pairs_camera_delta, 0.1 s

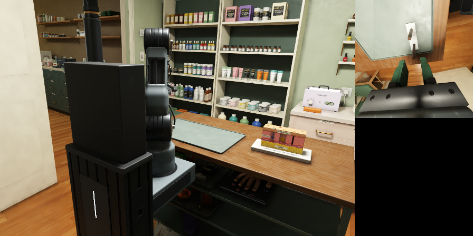R -85 -79 1239, -3 96 29, -59 22 -77, 31. Base. Camera 432, 3 -96 -28

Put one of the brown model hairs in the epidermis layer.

position x=+0 y=+4 z=+1 rotation rx=+0.1 ry=-0.1 rz=+0.2 | base forward=+0 left=+0 turn_left=+0.0
